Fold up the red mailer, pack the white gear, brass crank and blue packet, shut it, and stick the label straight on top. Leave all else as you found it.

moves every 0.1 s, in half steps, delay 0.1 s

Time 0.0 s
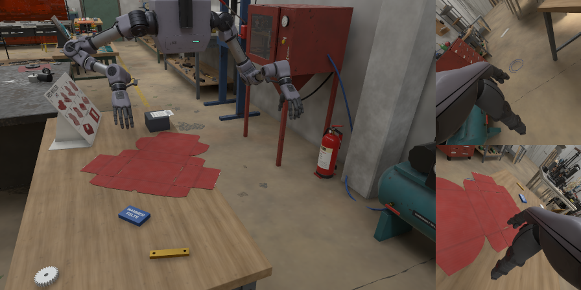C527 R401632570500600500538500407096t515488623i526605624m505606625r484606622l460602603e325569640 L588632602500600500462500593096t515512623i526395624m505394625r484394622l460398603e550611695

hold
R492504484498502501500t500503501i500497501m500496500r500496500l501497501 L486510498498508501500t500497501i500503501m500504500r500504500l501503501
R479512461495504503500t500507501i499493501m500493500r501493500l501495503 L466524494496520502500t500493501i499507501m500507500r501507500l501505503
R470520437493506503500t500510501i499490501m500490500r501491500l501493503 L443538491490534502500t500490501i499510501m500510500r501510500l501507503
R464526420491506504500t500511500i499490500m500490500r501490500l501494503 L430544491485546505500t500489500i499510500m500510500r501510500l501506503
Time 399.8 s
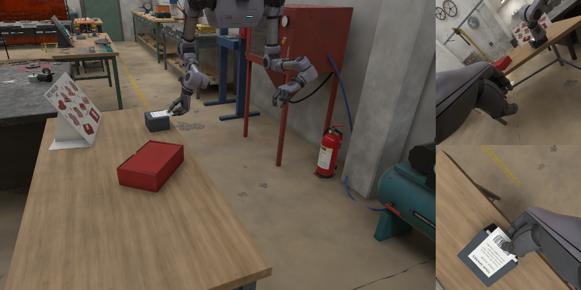C527 R439647638421550465535584542000t515539624i521554625m505550625r489541563l473538558e456579714 L583630626470594484584534543031t515476625i523430625m505431625r489460566l473462560e584593713

R501496502t500507498r500500497
R501490502l500500498
R504484503r500500497l500500498
R505476502
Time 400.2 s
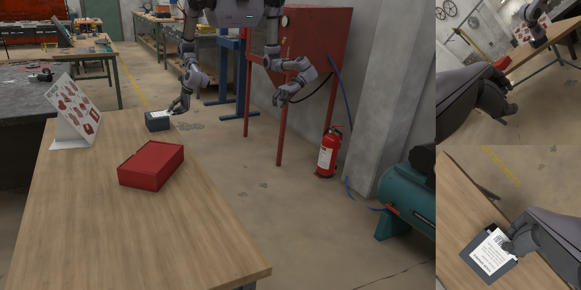C527 R439645638421550465535584542000t515539624i521553625m505549625r489541560l473538555e456579715 L582630625470594484584534543031t515476625i523430625m505431625r489460566l473462560e584593713

R506470504t501508498r500501498l500501498
R505466502
R504462503
R505458502m500497499r500501499l500501499
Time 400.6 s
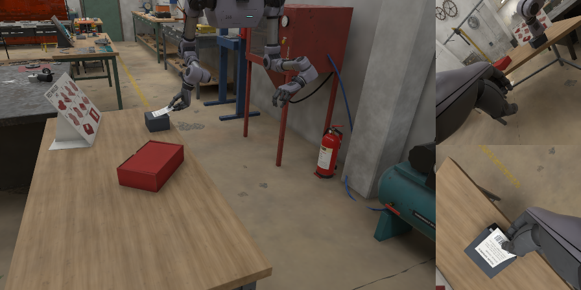C527 R440638638421550465535584542000t515539624i521553625m505549625r488542558l473539553e456578717 L583630626470594484584534543031t515476625i523430625m505431625r489460566l473462560e584593713

R505452502
R504446503
R503446501
R503454501
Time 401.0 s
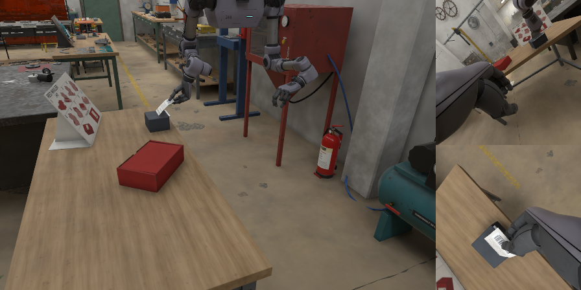C527 R441627639421550465535584542000t515539624i521553625m505549625r488542558l472539553e458577719 L583630626470594484584534543031t515476625i523430625m505431625r489460566l473462560e584593713

R500474500
R500490500
hold
hold
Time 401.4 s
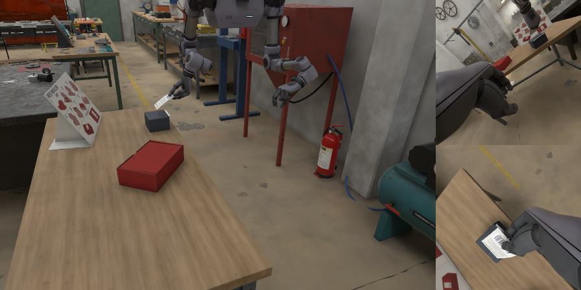C527 R441624639421550465535584542000t515539624i521553625m505549625r488542558l472539553e458577719 L583630626470594485584534543031t515476625i523430625m505431625r489460566l473462560e584593713

R506502490494514501500 L504496471499496503500t500498500m500502500
R514502482487532501500 L510490442499490507500t500497500i500503501m500503500
R524500471478550501500 L515482415499484512500t500494499i500501500m500503499r500500499l500500499
R530500470474562501500 L517478404500482513500t500499500m500501500r500500499l500500499
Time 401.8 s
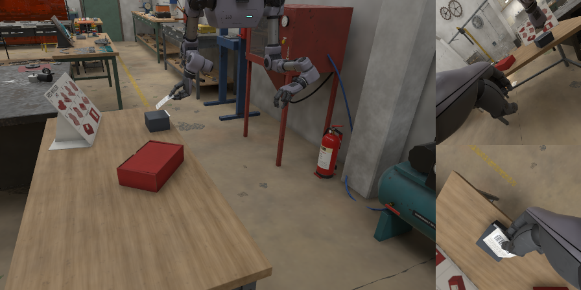C527 R443624636415547478541587527000t515539624i521553625m505549626r488542558l472539553e462581714 L584628615466593482579538548025t515473624i522432626m505433625r489460566l473462559e586592705

R536502468472566502500 L517474399498480514500i500501500r500500501l500500501
R542502463471568500500 L517468395498480514500t500501500i500502500r500500501l500500501
R550504456472566498500 L516462397498480514500
R556506454471568496500 L515458396499480516500
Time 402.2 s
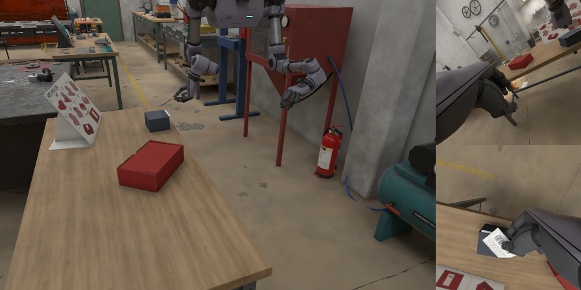C527 R452624630412546511544589488000t515539624i521553625m505549626r488542558l472539553e470588701 L587622594460588477567546558025t515473624i522433625m505433625r489460566l473462560e590589689

R562510449472566493500 L513456401499482516500
R568514443474564488500 L514452403499482516500
R577516437475560485500 L511450406499482516500
R581518433478556482500 L509448412499482516500
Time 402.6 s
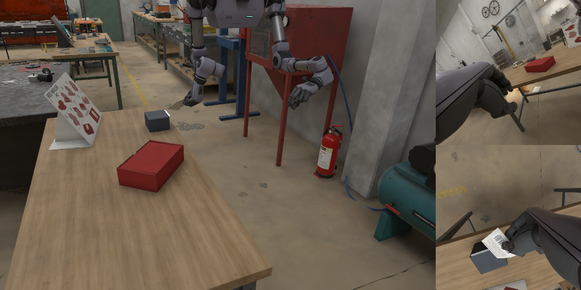C527 R466627619427556540536580453000t515539624i521553625m505549626r488542558l472539553e478592686 L589612573452583471553553566024t515473624i522434625m505433625r489460566l473462560e593582674

R581516433482550480500 L509454425500486513500
R581516433484548479500 L507460439499490512500
R581512433486544480500 L504476465
R584508434486542480500 L501492488
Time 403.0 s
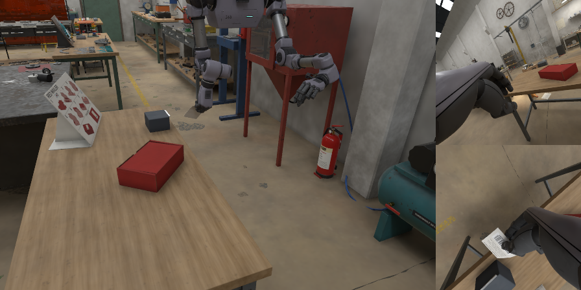C527 R484631605452570553527570433000t515539624i521553625m505549626r488542558l472539553e485592671 L590604560448579467544557569024t515473624i522434625m505433625r489460566l473462560e595576665

R584502434489542481500
R582498435491542480500
R583494432492542479500
R584490434495542480500
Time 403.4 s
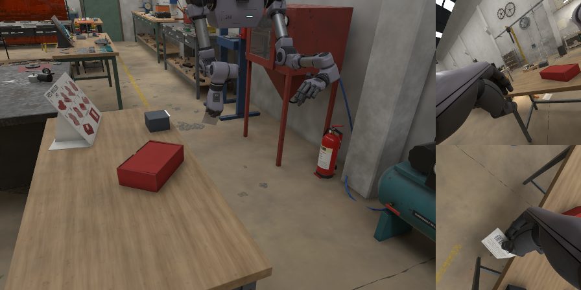C527 R502631592479578559514562423000t515539624i521553625m505549626r488542558l472539553e492590659 L590604560448579467544557569024t515473624i522434625m505433625r489460566l473462560e595576664

R587484435497544479500
R586480438500544480500
R583476441500542482500
R585472440502542481500
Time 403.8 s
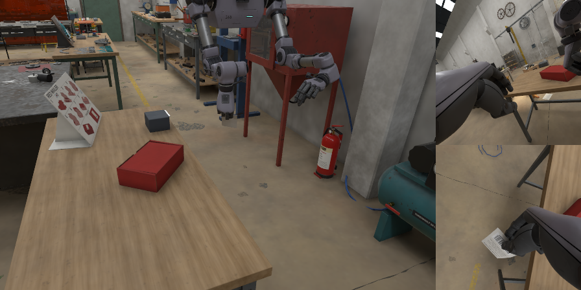C527 R521627578508579561497561421000t515539624i521553625m505549626r488542558l472539553e499585646 L590604560448579467544557569024t515473624i522434625m505433625r489460566l473462560e595576665

R586468444504542480500
R584466447507540481500
R583462452508540483500
R583458452510542484500
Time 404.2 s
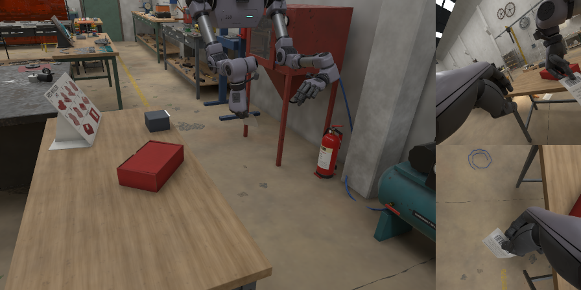C527 R540620567536574558483566427000t515539624i521553625m505549626r488542558l472539553e505579636 L590604560448579467544557569024t515473624i522434625m505433625r489460566l473462560e595576665

R584454454512542483500
R581452455513542485500
R579450461516542486500
R572450466517540485500
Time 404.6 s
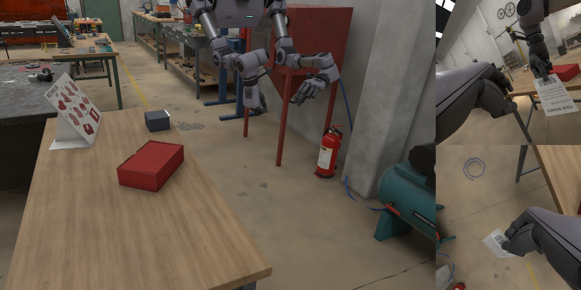C527 R558610557560563550470575441000t515539624i521553625m505549626r488542558l472539553e512570626 L590604560448579467544557569024t515473624i522434625m505433625r489460566l473462560e595576665

R563454470515534489500
R552462475512524492500
R531476486506514495500
R513490494t500507497i500498499m500496497l500500499
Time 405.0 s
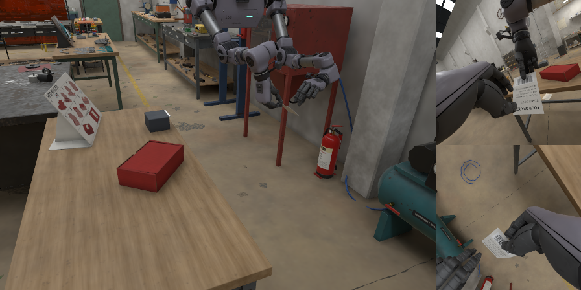C527 R569602552572554543466582453000t515539624i521553625m505549626r488542558l472539553e516563621 L590604560448579467544557569024t515473624i522434625m505433625r489460566l473462560e595576665

hold
hold
B500500499
B503499494
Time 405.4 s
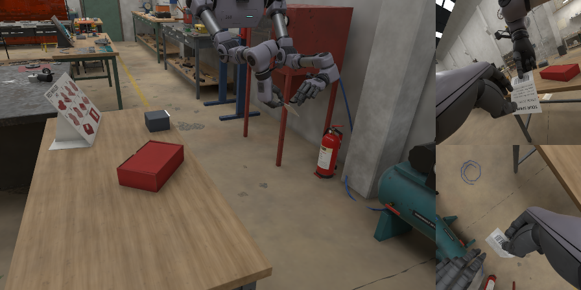C527 R569602551573554542466582454000t515539624i521553625m505548625r488542558l472539552e516563621 L590604560448579467544557569024t515473624i522434625m505433625r489460566l473462560e595576664

B507497484
B513495472
B518492460
B522490450
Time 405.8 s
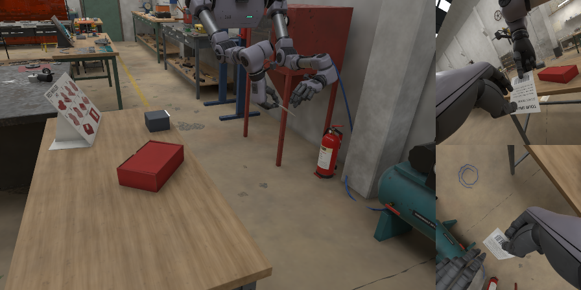C527 R558602544575554537463582456000t515539624i521553625m505548625r488542558l472539552e510563617 L580604551446579471549557566024t515473624i522434625m505433625r489460566l473462560e592576654

B526487440
B530485432
B533484425
B534483421
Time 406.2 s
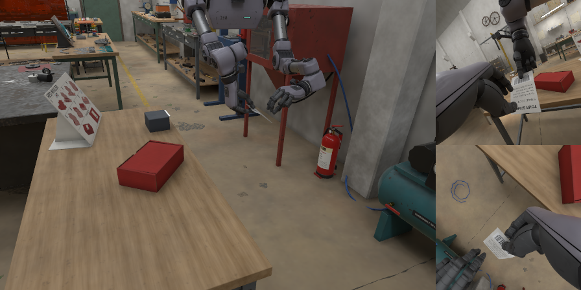C527 R526601527581554522455582464000t515539624i521553625m505548625r488542558l472539552e493563608 L549604530442579481560558555024t515473624i522434625m505433625r489460566l473462560e581576629

B535482418
B535482419
B535483421
Rm500497499 B534483422
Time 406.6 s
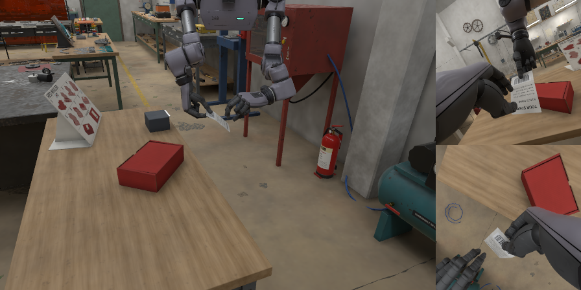C527 R483602515584554502448582476000t515539624i521553625m505548625r488542558l472539552e470563601 L505604512439579496572557540024t515473624i522434625m505433625r489460566l473462560e560576601

B531484427
B529486433
B525488441
B522490450
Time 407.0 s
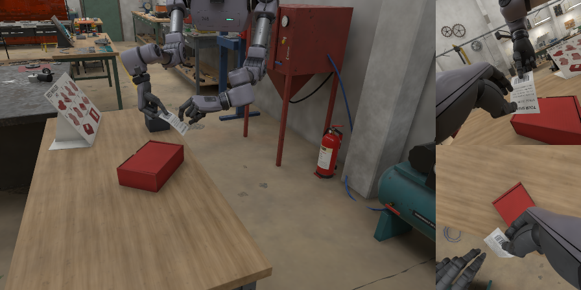C527 R445602513583554486444582486000t515539624i521553625m505549625r488542558l472539552e449563600 L467604506439579508578557525024t515473624i522434625m505433625r489460566l473462560e538576583

B517492461
B512495473
B507497485
hold
